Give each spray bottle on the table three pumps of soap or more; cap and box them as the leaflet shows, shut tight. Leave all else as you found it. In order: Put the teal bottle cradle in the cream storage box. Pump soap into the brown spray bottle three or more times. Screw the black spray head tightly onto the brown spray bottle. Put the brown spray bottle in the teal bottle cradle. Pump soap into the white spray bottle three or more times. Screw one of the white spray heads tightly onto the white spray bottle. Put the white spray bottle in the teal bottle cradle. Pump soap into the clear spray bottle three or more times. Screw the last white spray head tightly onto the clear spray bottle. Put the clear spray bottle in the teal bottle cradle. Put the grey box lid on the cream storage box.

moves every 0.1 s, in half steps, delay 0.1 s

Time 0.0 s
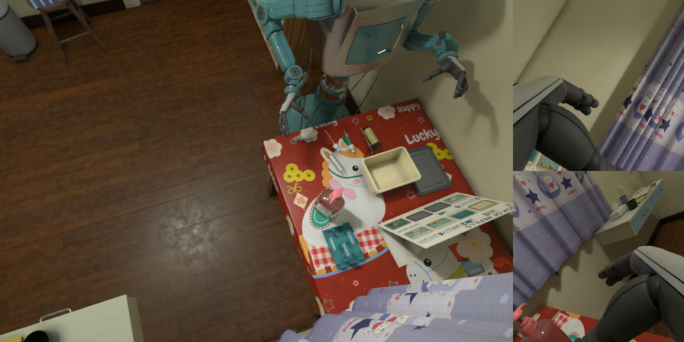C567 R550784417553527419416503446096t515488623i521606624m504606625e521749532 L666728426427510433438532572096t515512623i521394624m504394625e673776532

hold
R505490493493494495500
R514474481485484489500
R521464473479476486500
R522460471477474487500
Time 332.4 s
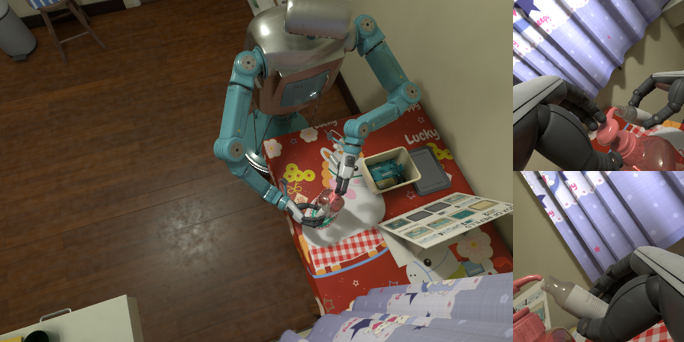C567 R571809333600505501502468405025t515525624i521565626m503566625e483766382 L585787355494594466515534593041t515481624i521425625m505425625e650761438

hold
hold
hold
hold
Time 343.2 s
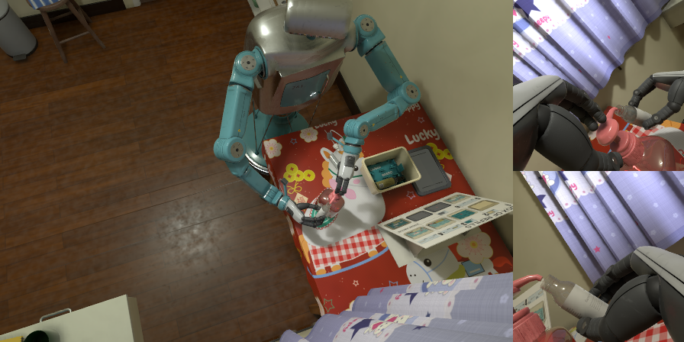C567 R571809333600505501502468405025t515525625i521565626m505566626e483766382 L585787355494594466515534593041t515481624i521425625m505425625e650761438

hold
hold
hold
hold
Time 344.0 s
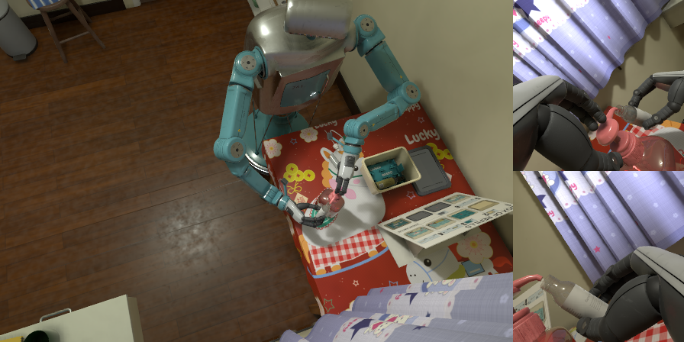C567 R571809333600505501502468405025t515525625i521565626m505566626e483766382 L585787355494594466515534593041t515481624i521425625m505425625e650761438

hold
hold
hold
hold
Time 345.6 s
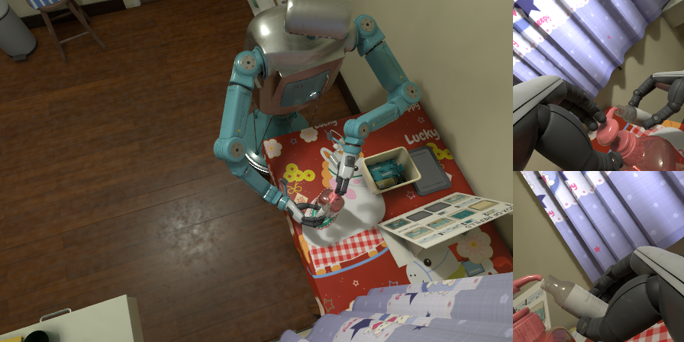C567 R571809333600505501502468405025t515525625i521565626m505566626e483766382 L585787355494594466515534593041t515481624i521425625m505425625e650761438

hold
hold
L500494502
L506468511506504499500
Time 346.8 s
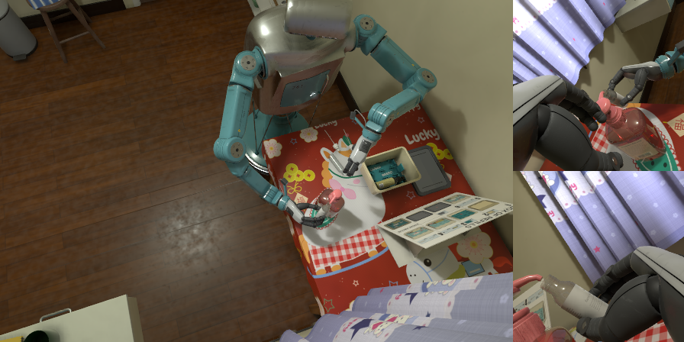C567 R571809333600505501502468405025t515525625i521565626m505566626e483766382 L596780375490599491541512591041t515481624i521425625m505425625e664752448

L542550573505536495500e543514566
L540560573499536494500
L540566571494536493500
L537568570490534490500
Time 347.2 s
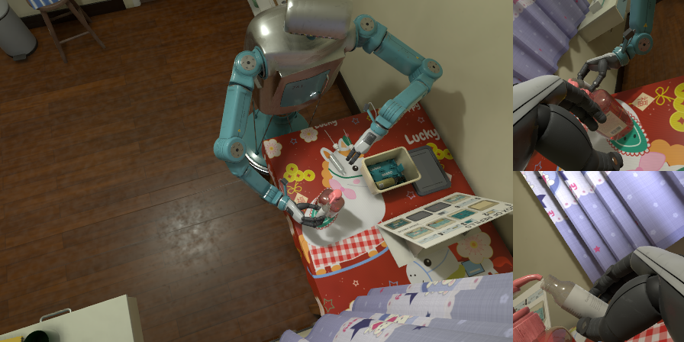C567 R571809333600505501502468405025t515525625i521565626m505566626e483766382 L605790390492600496563508577041t515481624i521425625m505425625e673755462

L533570567487532488500
L531574567485530487500
L529576567485528487500
L526576566483528485500
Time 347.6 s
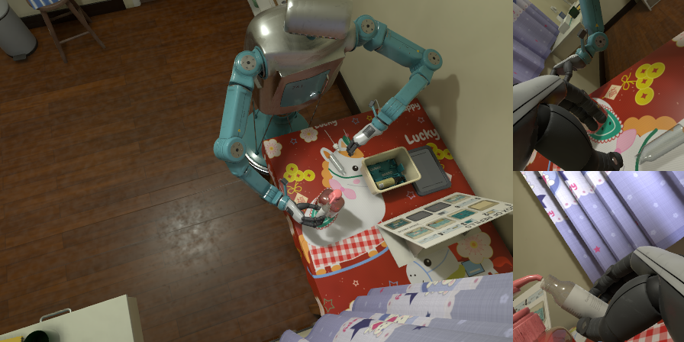C567 R571809333600505501502468405025t515525625i521565626m505566626e483766382 L612805404498599488580509559041t515481624i521425625m505425625e679759478

L526576564480528484500
L524576564480526484500
L523576567480524482500
L522576565478524482500
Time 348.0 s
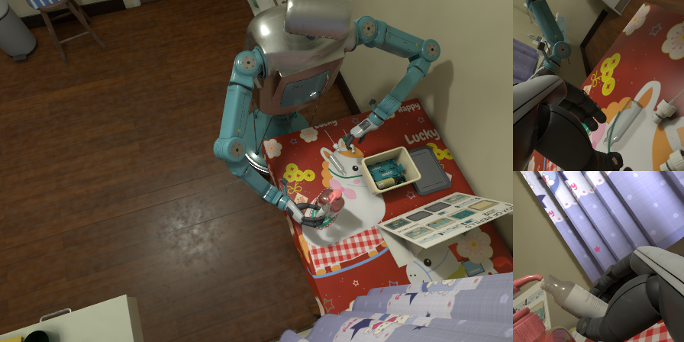C567 R571809333600505501502468405025t515525625i521565626m505566626e483766382 L618821417505596474591506541041t515481624i521425625m505425625e681761493

L519572561480522484500
L512546538487512488500
L503516516
hold
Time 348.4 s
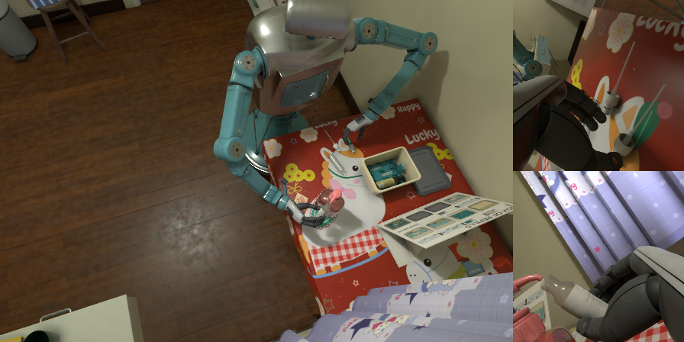C567 R571809333600505501502468405025t515525625i521565626m505566626e483766382 L622834429511591460596500527041t515481624i521425625m505425625e681761504

hold
hold
hold
hold
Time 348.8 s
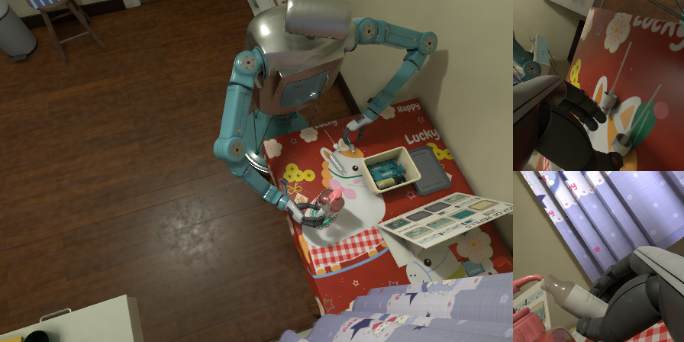C567 R571809333600505501502468405025t515525625i521565626m505566626e483766382 L622834429512591459596500527041t515481624i521425625m505425625e681761504

hold
hold
hold
hold
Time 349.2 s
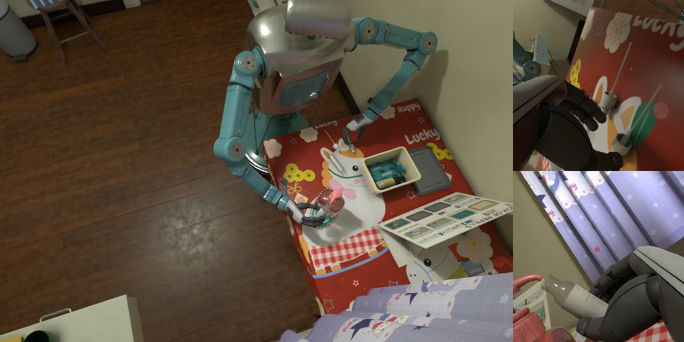C567 R571809333600505501502468405025t515525625i521565626m505566626e483766382 L622834429512591460596500527041t515481624i521425625m505425625e681761504

hold
hold
hold
hold
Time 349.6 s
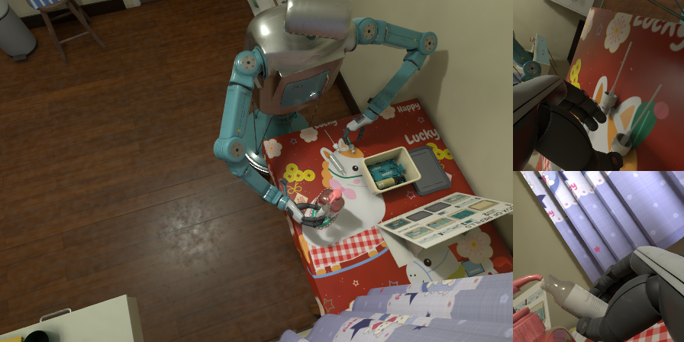C567 R571809333600505501502468405025t515525625i521565626m505566626e483766382 L622834429512591460596500527041t515481624i521425625m505425625e681761504

hold
hold
hold
hold
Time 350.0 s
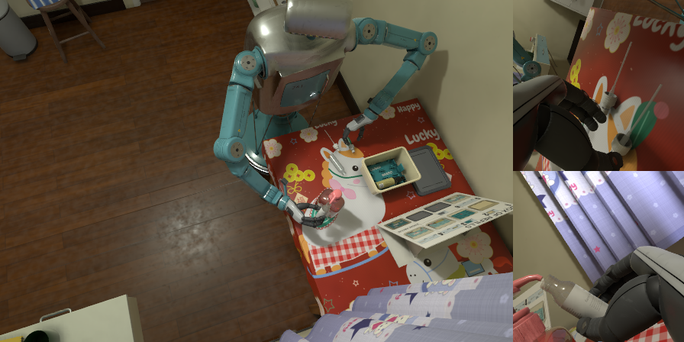C567 R571809333600505501502468405025t515525625i521565626m505566626e483766382 L622834429512591460596500527041t515481624i521425625m505425625e681761504

hold
hold
hold
hold
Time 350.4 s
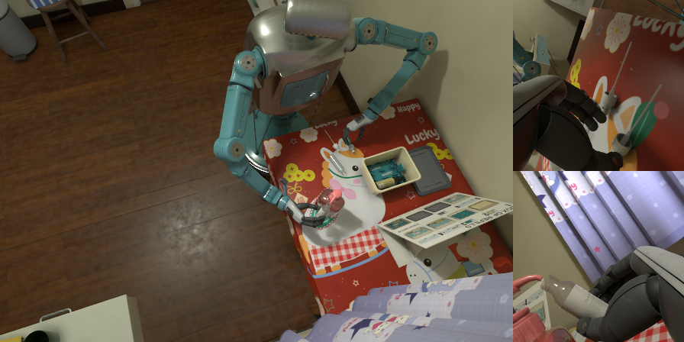C567 R571809333600505501502468405025t515525625i521565626m505566626e483766382 L622834429512591460596500527041t515481624i521425625m505425625e681761504

hold
hold
hold
hold
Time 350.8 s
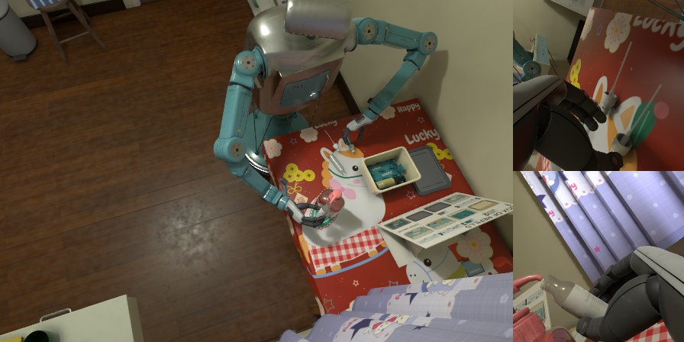C567 R571809333600505501502468405025t515525625i521565626m505566626e483766382 L622834429512591460596500527041t515481624i521425625m505425625e681761504

hold
hold
hold
hold
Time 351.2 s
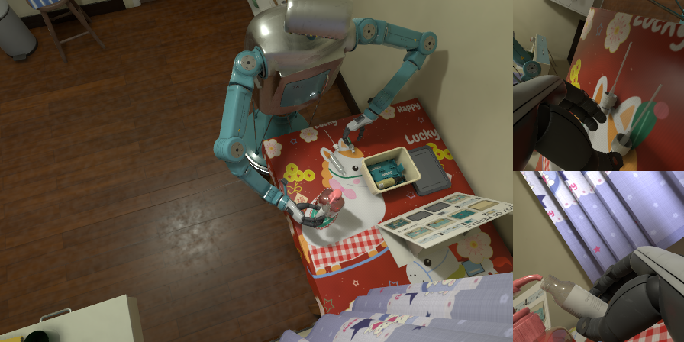C567 R571809333600505501502468405025t515525625i521565626m505566626e483766382 L622834429512591460596500527041t515481624i521425625m505425625e681761504

hold
hold
hold
hold
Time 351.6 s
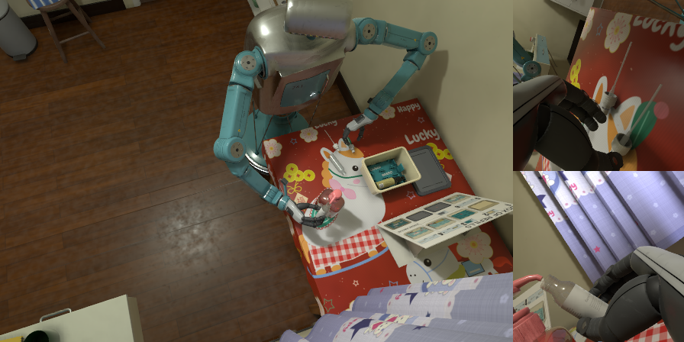C567 R571809333600505501502468405025t515525625i521565626m505566626e483766382 L622834429512591460596500527041t515481624i521425625m505425625e681761504

hold
hold
hold
hold
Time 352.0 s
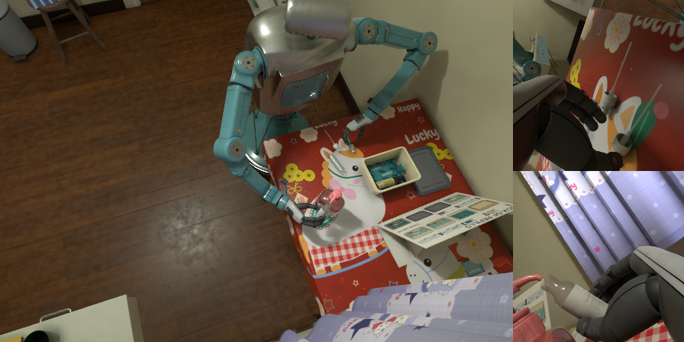C567 R571809333600505501502468405025t515525625i521565626m505566626e483766382 L622834429512591460596500527041t515481624i521425625m505425625e681761504

hold
hold
hold
hold
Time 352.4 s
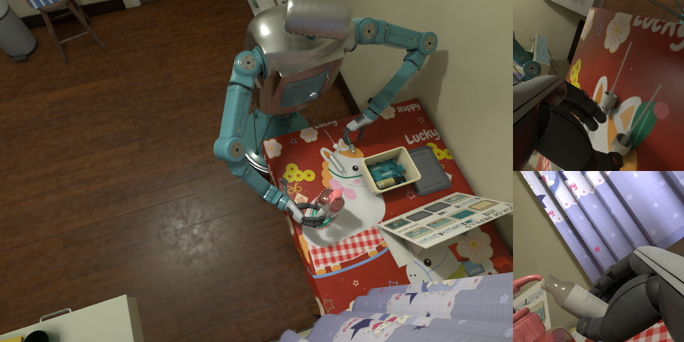C567 R571809333600505501502468405025t515525625i521565626m505566626e483766382 L622834429512591460596500527041t515481624i521425625m505425625e681761504

hold
hold
hold
hold
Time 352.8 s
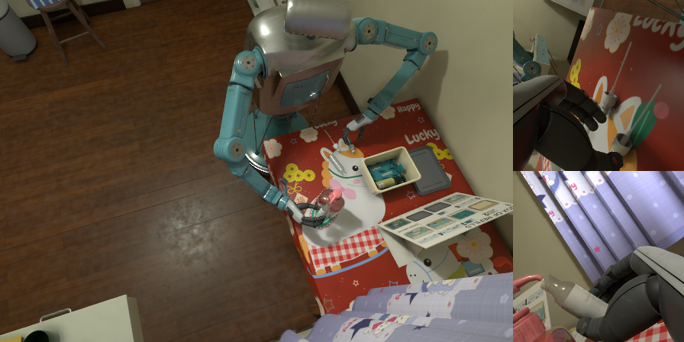C567 R571809333600505501502468405025t515525625i521565626m505566626e483766382 L622834429512591460596500527041t515481624i521425625m505425625e681761504

hold
hold
Ri500486496m499494498
hold
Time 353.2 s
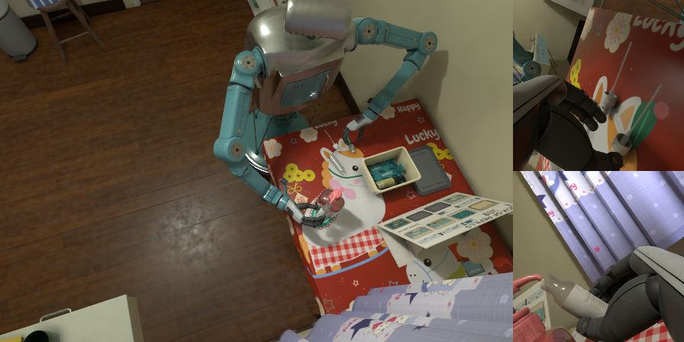C567 R571809333600505501502468405025t515525625i521565626m505566626e483766382 L622834429512591460596500527041t515481624i521425625m505425625e681761504

hold
hold
hold
hold
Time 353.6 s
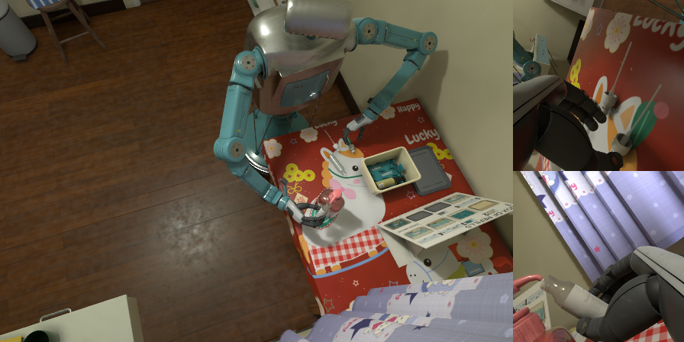C567 R571809333600505501502468405025t515525625i522565626m503566626e483766382 L622834429512591460596500527041t515481624i521425625m505425625e681761504

hold
hold
hold
hold
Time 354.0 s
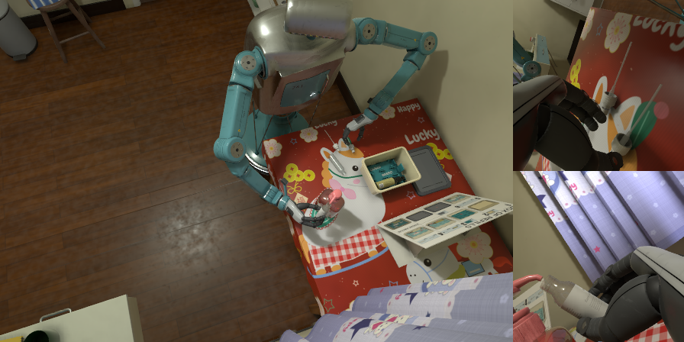C567 R571809333600505501502468405025t515525625i522565626m503566626e483766382 L622834429512591460596500527041t515481624i521425625m505425625e681761504

hold
hold
hold
hold
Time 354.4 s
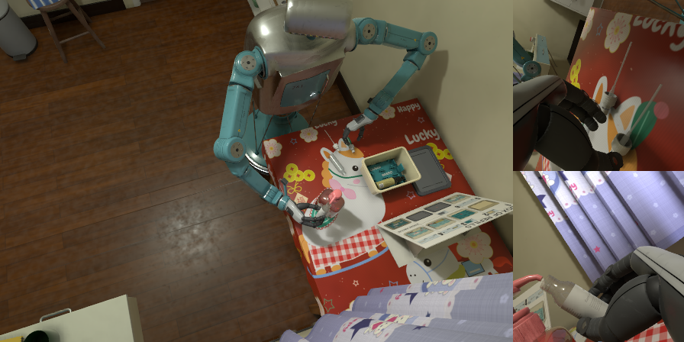C567 R571809333600505501502468405025t515525625i522565626m503566626e483766382 L622834429512591460596500527041t515481624i521425625m505425625e681761504

hold
hold
hold
hold
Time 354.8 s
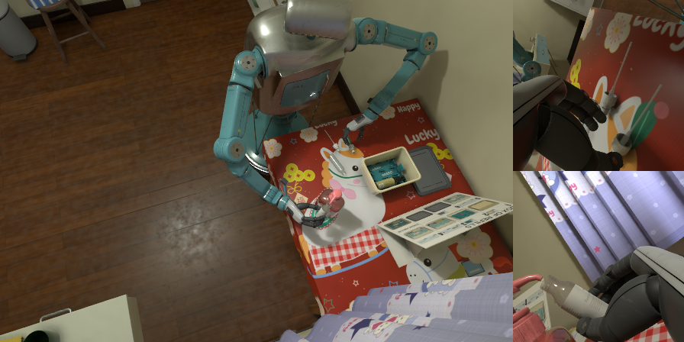C567 R571809333600505501502468405025t515525625i522565626m503566626e483766382 L622834429512591460596500527041t515481624i521425625m505425625e681761504

hold
hold
hold
hold
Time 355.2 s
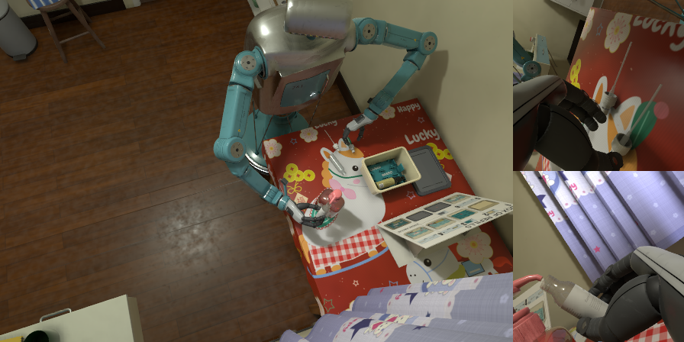C567 R571809333600505501502468405025t515525625i522565626m503566626e483766382 L622834429512591460596500527041t515481624i521425625m505425625e681761504

hold
hold
hold
hold
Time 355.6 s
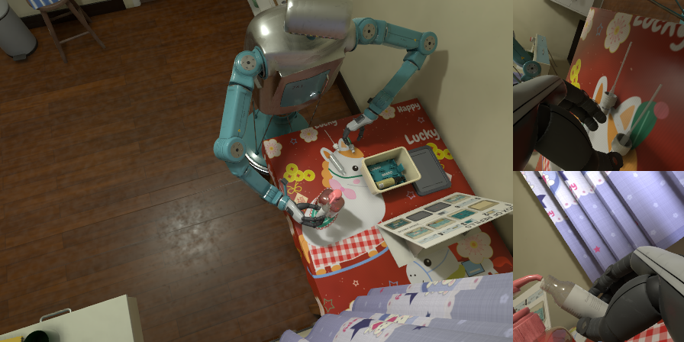C567 R571809333600505501502468405025t515525625i522565626m503566626e483766382 L622834429512591460596500527041t515481624i521425625m505425625e681761504

hold
hold
hold
hold
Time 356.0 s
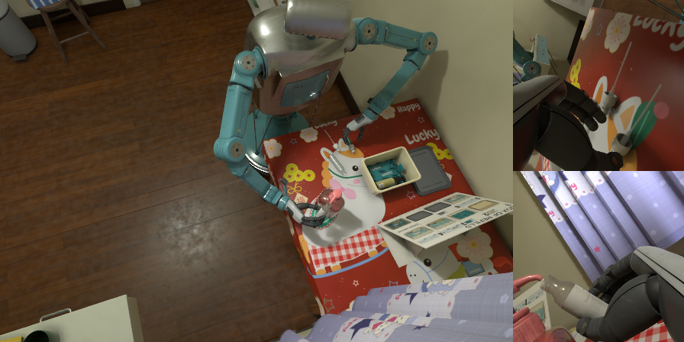C567 R571809333600505501502468405025t515525625i522565626m503566626e483766382 L622834429512591460596500527041t515481624i521425625m505425625e681761504

hold
hold
hold
hold
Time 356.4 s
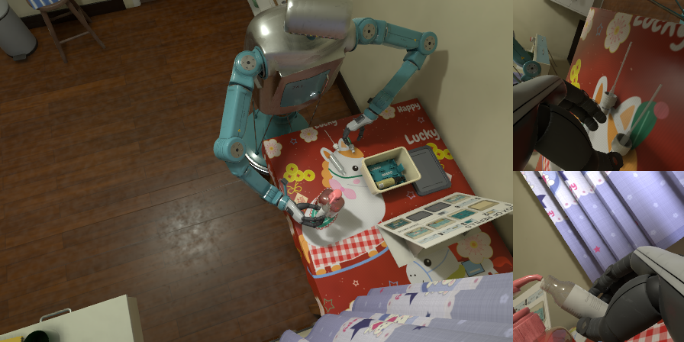C567 R571809333600505501502468405025t515525625i522565626m503566626e483766382 L622834429512591460596500527041t515481624i521425625m505425625e681761504

hold
hold
hold
hold
